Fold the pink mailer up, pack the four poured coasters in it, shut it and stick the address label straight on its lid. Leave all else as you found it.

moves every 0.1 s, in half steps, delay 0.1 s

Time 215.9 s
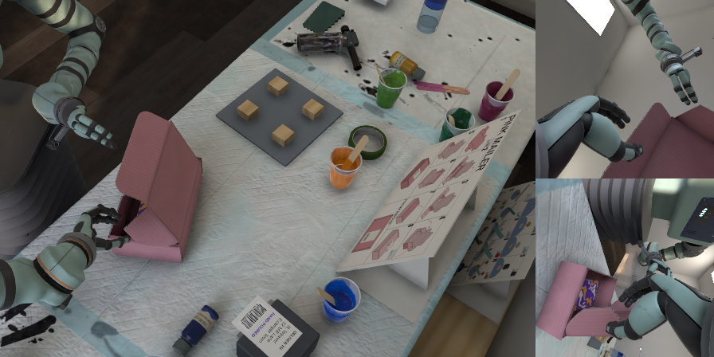C556 R446728376565564541447500585035t513515605i517563606m504564605e384651311 L437716419584524451501589545035t512485604i518436605m504436605e404735526

L502504522524522488500
L504504522524522488500e547434546
L504502522526522487500
L506504521526522487500
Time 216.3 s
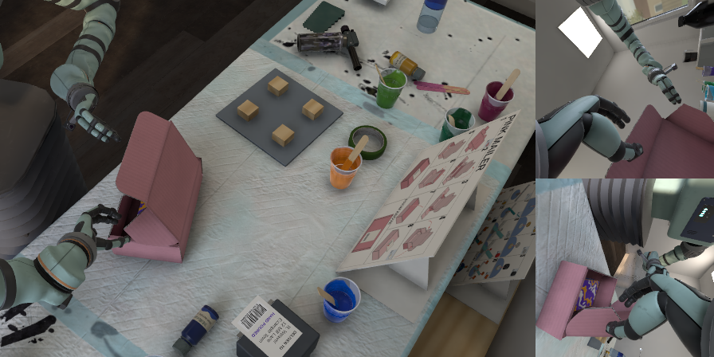C556 R446728376565564541447500585035t513515605i517563606m504564605e383651311 L437718424577527441518578559035t512485604i518436605m504436605e414721538

L506504521526520487500
L506504523526520487500
L506504523526520489500
L510504522526520489500
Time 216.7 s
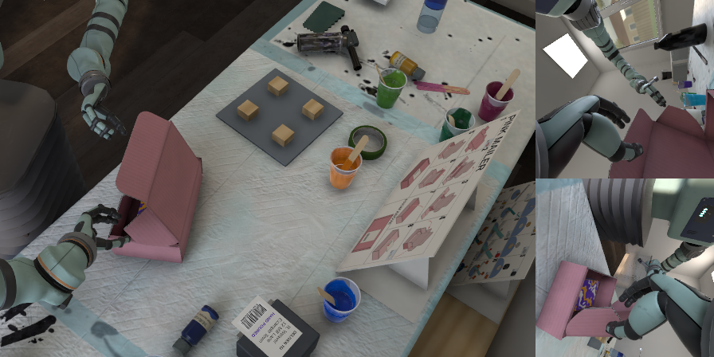C556 R446728376565564541447500585035t513515605i517563606m504564605e383651311 L438720428570532436535563569035t512485604i518436605m504436605e420707546

L512504524528520489500
L512504524528520489500
L514504523529518491500
L517504525529518491500
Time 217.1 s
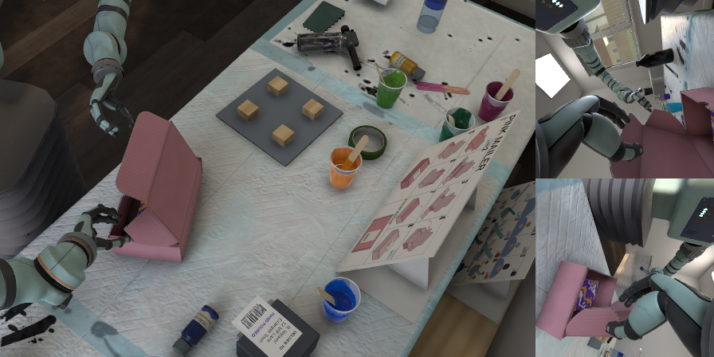C556 R446728376565564541447500585035t513515605i517563606m504564605e383651311 L441721433563540433551544574035t512485604i518436605m504436605e424692550

L519506526530518490500
L524506529530516490500
L528506530531516492500
L536510534531516494500e493494506
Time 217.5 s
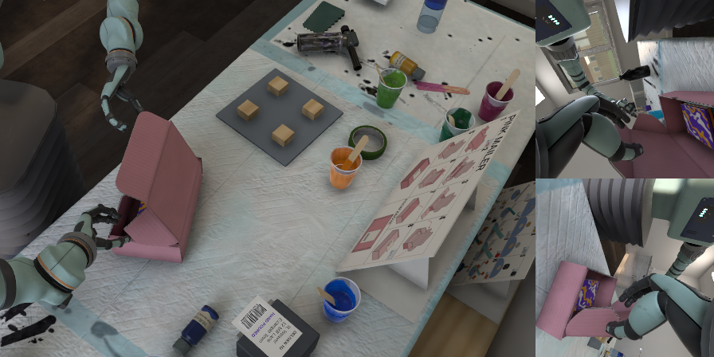C556 R446728376565564541447500585035t513515605i517563606m504564605e383651311 L445724439557551436563523574035t512485604i518436605m504436605e425681552

L541510537530516494500e495502503
L539512538526514495500
L535508530520510497500
L521502517510506499500
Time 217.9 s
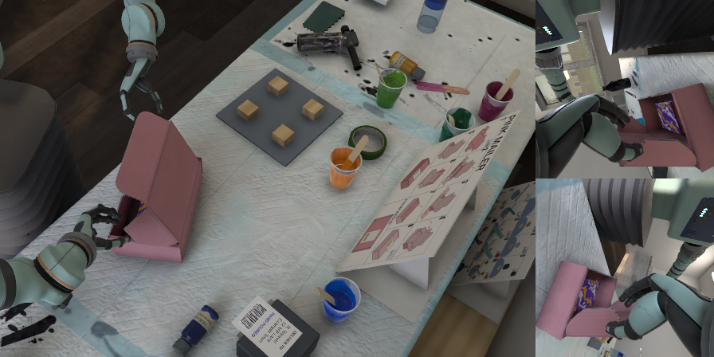C556 R446728376565564541447500585035t513515605i517563606m504564605e383651311 L453727447552562441572504569035t512485604i518436605m504436605e424679553

hold
L498498501
hold
hold
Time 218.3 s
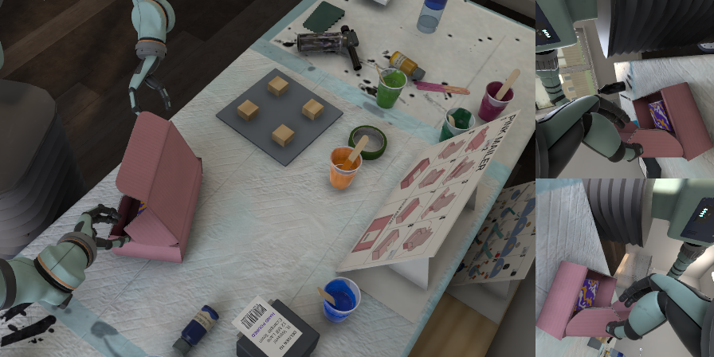C556 R446728376565564541447500585035t513515605i517563606m504564605e383651311 L456728450551564443574501567035t512485604i518436605m504436605e425678553

hold
hold
L498498499
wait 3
R510510508 L508508490502500499500
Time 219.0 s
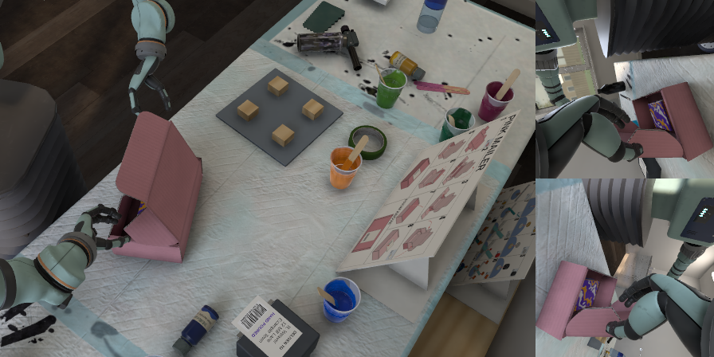C556 R446728376565564541447500585035t513515605i517563606m504564605e383651311 L456728449551564443574501567035t512485604i518436605m504436605e425678553

R524522512e541514514 L517522479
R530526513 L522526474
R528524511 L521524476499498498500
R514512507 L511512487
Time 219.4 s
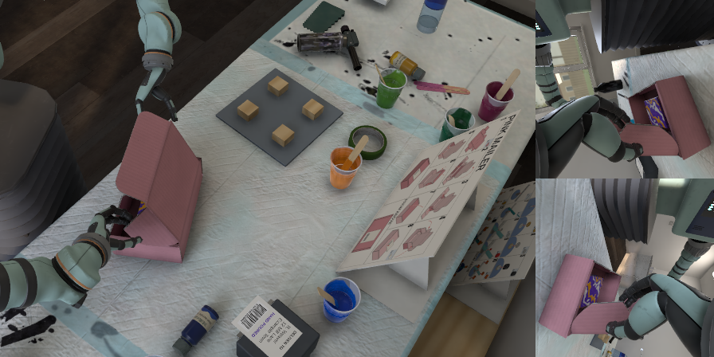C556 R451733379564565541447499585035t513515605i517563606m504564605e390653314 L461733445551565443574500567035t512485604i518436605m504436605e429682549

R501500502
R496496501 L494496502
hold
Rt500504500i500496500m500498500 Lt500498500i500503500m500502500
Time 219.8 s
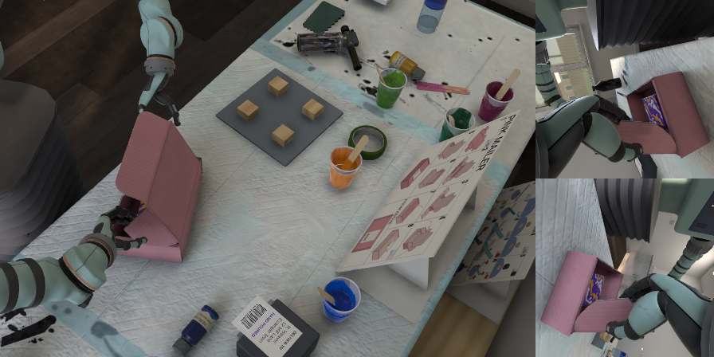C556 R452734379565564541447500585035t513515605i517563606m504564605e392655314 L461734444552564444574500567035t512485604i518436605m504436605e430683547

Rt500506500i500494500m500495500 Lt500495500i500505500m500504500
Ri500494500 Lm500504500
Rt500505500i500494500m500495500 Lt500496500i500505500m500504500
Rt500505500i500494500m500495500 Lt500496500i500505500m500504500
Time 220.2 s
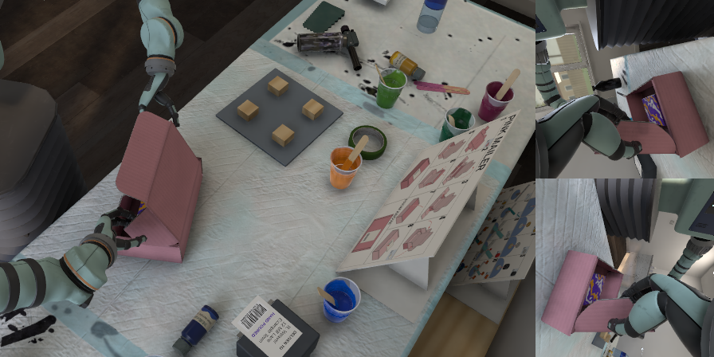C556 R453734379565564541447500585025t513521605i517558606m504559605e392655314 L462734444552564444574500568027t512481604i518441605m504440605e430683547

Rt500505500i500494500m500495500 Lt500496500i500505500m500504500
Rt500505500i500493500m500495500 Lt500496500i500505500m500504500
Rt500505500i500493500m500495500 Lt500496500i500505500m500504500
Rt500505499i500493499m500495500 Lt500496500i500505500m500504500
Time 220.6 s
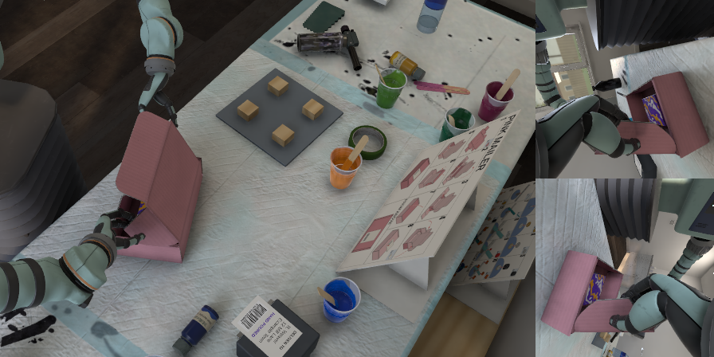C556 R453734379565564541447500585013t513526605i517550606m504554605e392655314 L461734444552564444574500568018t513477605i518446605m504444605e430683547

Rt500505499i500493499m500495500 Lt500495500i500505500m500504500
Rt500505500i500494499m500495500 Lt500495500i500505500m500504500
Ri500499500m500495500 Lt500495500i500505500m500504500
Rt500501500i500501500m500495500 Lt500495500i500506500m500505500
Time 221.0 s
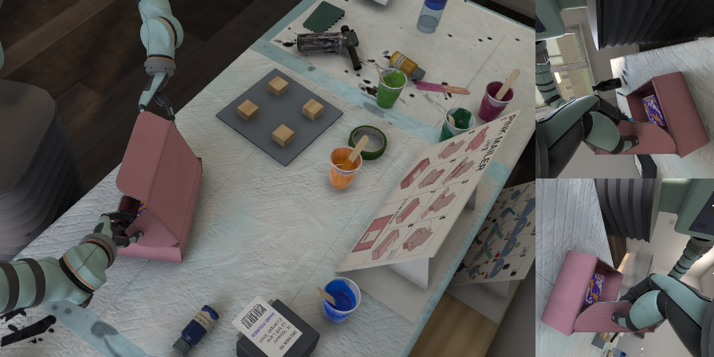C556 R453734379565564541447500585002t513531604i518544606m504548605e392655314 L461734444552564444574500568008t513471605i518452606m504449605e430683547

Rt500498500m500495500 Lt500495500i500506500m500505500
Rt500508498i500493498m500498499 Lt500495500m500505500
Rt502522491i499485494m500495496 Lt500500499i500502499m500505500
Rt504533482i498478489m501491494 Lt501492497i499506497m500501499
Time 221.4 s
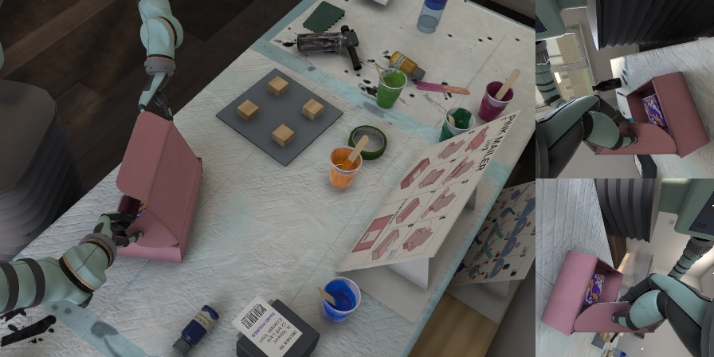C556 R453734379565564541447500585000t513531605i518543605m503545606e392655314 L461734444552564444574500568001t513469605i518456606m504454605e430683547

Rt505534480i497478487m501489493 Lt503478491i498514494m500504497
Ri497477487 Lt505466482i498520490m500507495
Lt506462478i497521488m500509494
Li495519489m501508495
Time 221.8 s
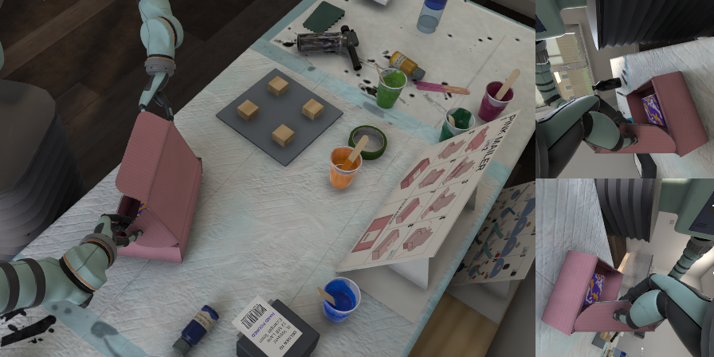C556 R453734379565564541447500585000t513534604i518543605m507545605e392655314 L462734444552564444574500568000t512469605i519460605m503457604e430683547

Rm497489494 Lt506464479
Li497522487m502509495
Lt506466480
L499496498
R504492501502500508500 L503492497500500508500
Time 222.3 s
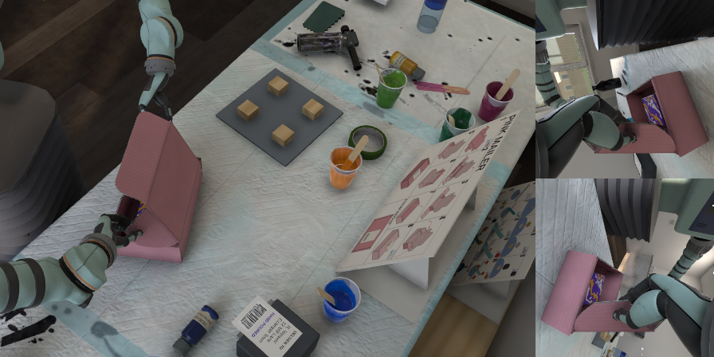C556 R453734379565564541447500585000t513534604i518543605m507545605e392655314 L462734444552564444574500568000t512467604i518458605m505456604e430683547

R509488502504504515500 L507486494500496516500
R510486508507512519500t506532481 L508486490499490519500
R510486514511518518500 L506486484495482520500
R506490521512522513500 L501488479492478517500
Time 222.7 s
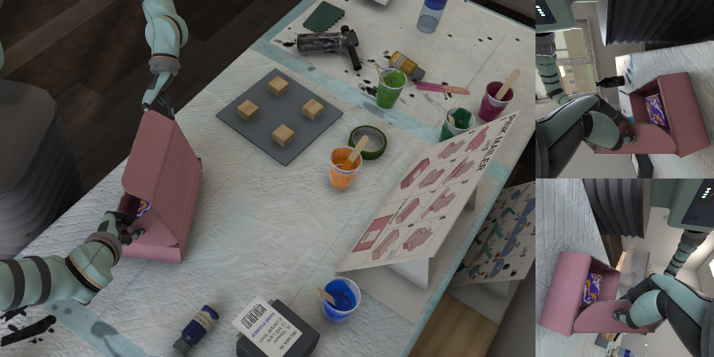C556 R454732380560569540451492587000t514534604i518543605m507544604e394653316 L463733443547569445571507570000t512467604i518458605m505456604e431683546

R503492528512524507500 L495492474492476510500
R501494529511522503500 L493494473491476506500
R503494526509520502500 L492492471491480504500
R505496526508516500500 L488492468491488504500e536440457
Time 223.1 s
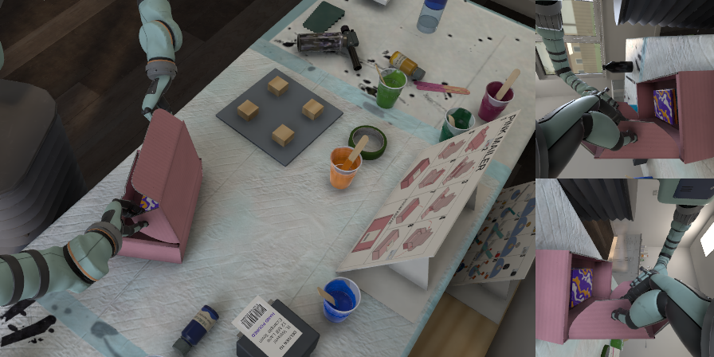C556 R456731384562571534469482593000t515533604i518543605m507542604e393656315 L464732439550571451555517582000t514468605i518458605m504458603e434680544

R504496524508510498500 L491494473492490502500m500505497e535432454
R500498516506504498500t503535480m498494496 L495496483498494499500e521462470
Li497521488m499503498
R499498511m498496497 L491496490498504501500
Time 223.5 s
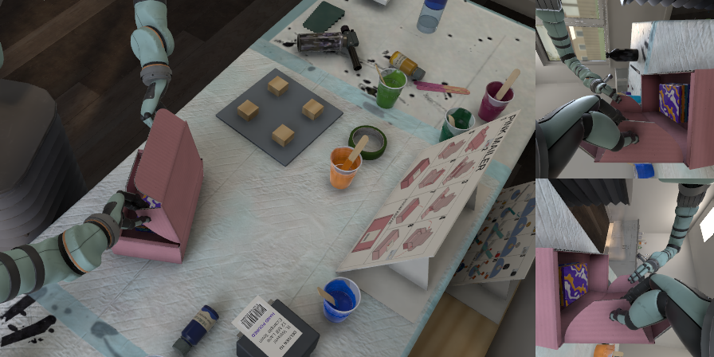C556 R457731387565570529480480596000t516531605i518542605m506540603e391660313 L464731436555570454546521586000t514470605i518459605m505459603e440665536

hold
hold
R492504510504496491500t502536480m499498499 L485500489494502493500
R487510512504498483500 L480506489490498486500
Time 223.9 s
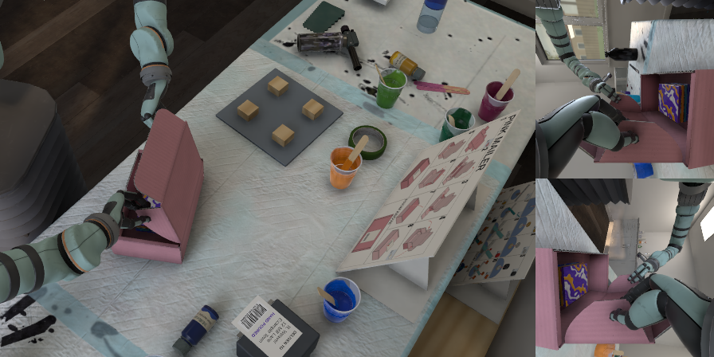C556 R457731387565570529480480596000t516530605i518542605m504540603e391660313 L464731436555570455545520587000t514470605i518459605m503459603e440664535

R484510510503498481500 L478508487489498482500
R482512511501496481500t501536479m500499499 L477510490491500480500t503462478
R476520512498492476500 L471518493492502477500e507530488
R472528511496488470500 L466526496495506472500e506538490
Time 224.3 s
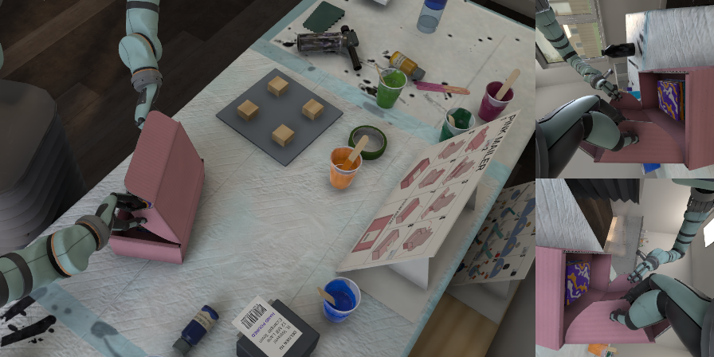C556 R454733387574562526479484596000t516531605i518542605m503540603e385669310 L462734435565561455544518588000t514470605i518459605m503459603e442665533

R471532509492484471500 L467530498495510472500e503546495
R473532507490480476500 L469532502495510474500m501502499e501546496
R479530506489480482500 L476530502496510478500
R485528506491480488500m500499500 L480528501497510482500
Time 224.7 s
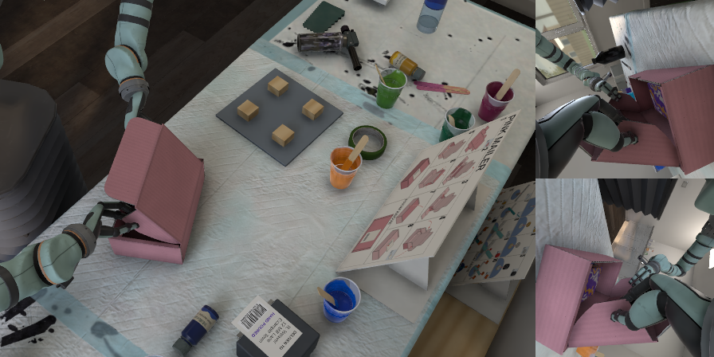C556 R449740387583549528470496595000t515531605i518542605m503541603e378680308 L456740437576545453548510587000t513469605i518458605m503459603e443672532

R489522507492482492500 L484522500498508486500
R493514506495486495500 L489514499497506490500
R496508507 L493508498
R498502509501492502500
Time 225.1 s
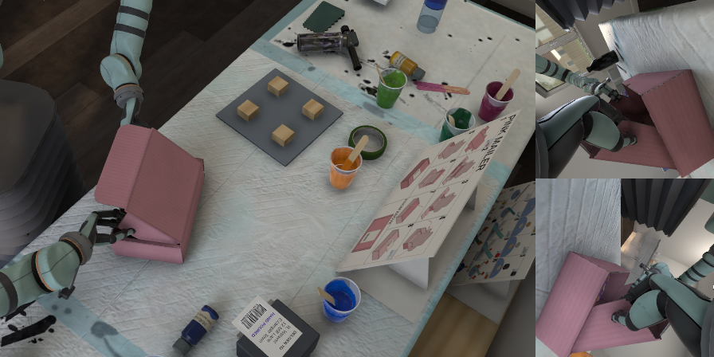C556 R446744387584544531463506593000t513531604i518543605m503541603e378681308 L454744438579536451551505586000t511469605i518458605m504458603e442679532

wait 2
R498500509 Lt505471486i498517492m500503499
Ri497476486m501500500 Lt501489497i499506498m500501500
Lt500501500i500499500m500499500
Lt501501500
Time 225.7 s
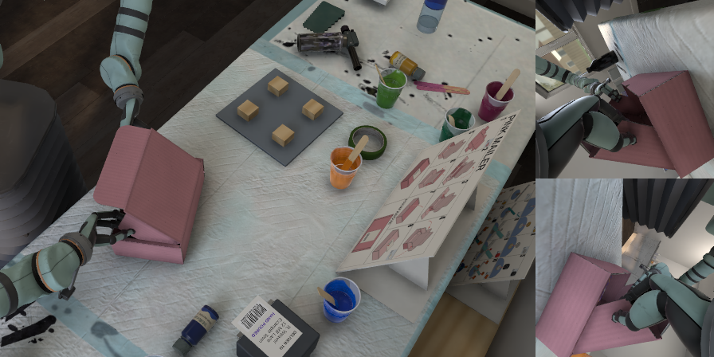C556 R446745387584544531462506592000t513531604i518543605m504541603e378681308 L454745438579535451551505586000t510469605i518457606m504458604e442679532

Lt501501499i500499499m500497499
Lt501501499i500498499m500497500
Lt501503500i500492500m500493501
Rm499498499 Lt502509500i500485500m500488502
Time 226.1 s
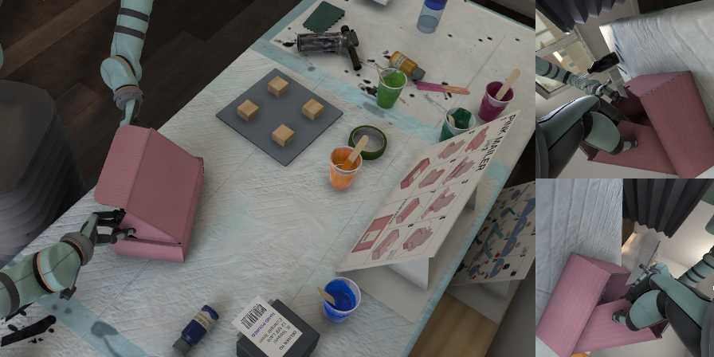C556 R446745387584544532462506592000t512532604i518543605m504542604e378681308 L453745437578536450552505585004t511473605i518456605m504456603e442679532

Lt502515500i500481500m500485502
Lt502515499i500487500m500486501
Lt501512498
Ri497474485 Lt500506499
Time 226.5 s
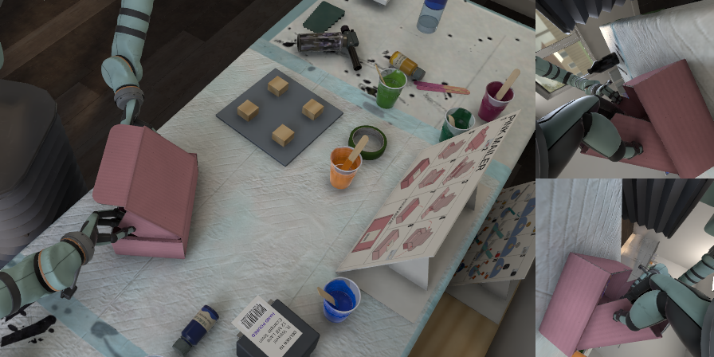C556 R446745387583544533461505592000t512533604i518544605m503543604e379681308 L454745437578536449553505585033t513486605i518438605m504441605e442679532

Lt499499500m500498500
Lt499495501
Lt500489500i500506499m500503499
hold
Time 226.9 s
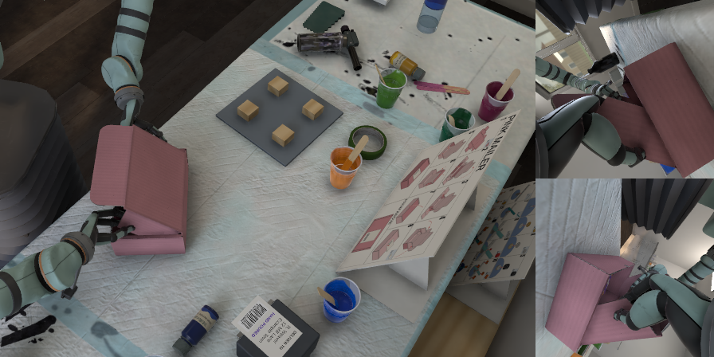C556 R446745388583545534460505592000t512534603i518544606m503543604e379681308 L454745437578536449553505585041t513490604i518437605m504437605e442679532

L496496501t500493500
L486492508t500493499i500501500m500502500
Rt506532482i497473484 L473486517
L464476536t500493499i500501500m500503500
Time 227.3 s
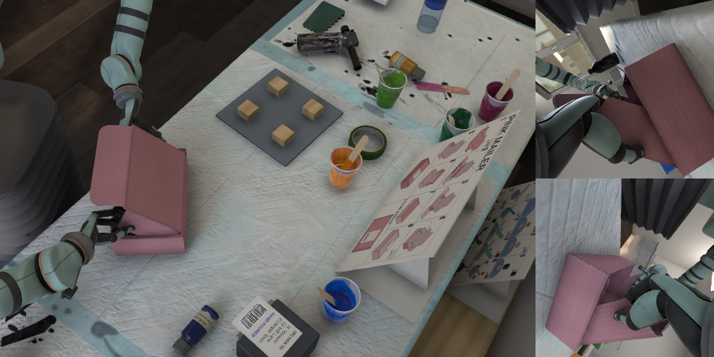C556 R446745388583545534460505591000t512534603i518544606m503543604e379680308 L453745438578536449553505585033t513487604i518442604m504440604e441679533

L463472555t500502501i500495501m500496501e473470546
L483474570e463458557
L505478573498502501500e455458559
Ri497472485m501488493 L496488549487504505500t500501500i499509500e465486542
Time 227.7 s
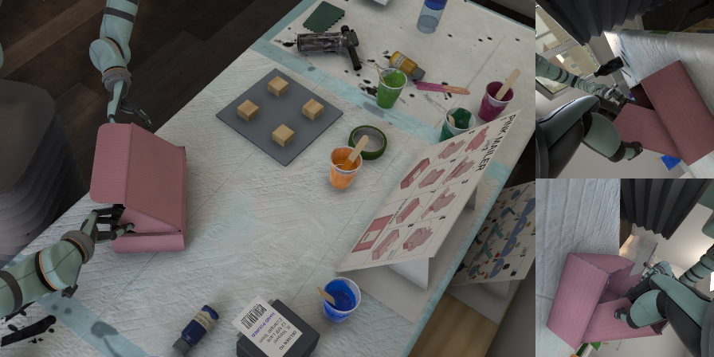C556 R446745389583544535459504591000t512538603i518548607m503546606e380681308 L447740448579536449552505585040t513484604i518427605m504435606e436673542

L477496516474508511500i499519501m500509498e482516519
L467500500468510512500i499524500m500513497
L466498496466510513500i499527499m499515496
L466498494465508515500i498527498m499515496
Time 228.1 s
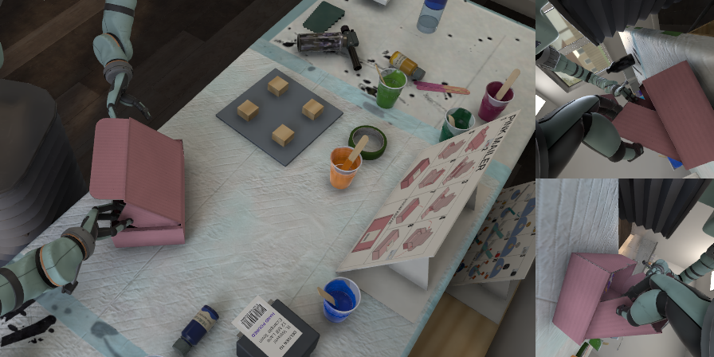C556 R446745390583545534460504592000t513542602i518551607m500548606e380681309 L444739451575532443553521582047t513485604i519422605m504428607e432676546

L467496492465504515500i498525497m499514496
L469494492465502515500i498523496m500512496
L472492489464500513500
L474492486465496515500e494556485
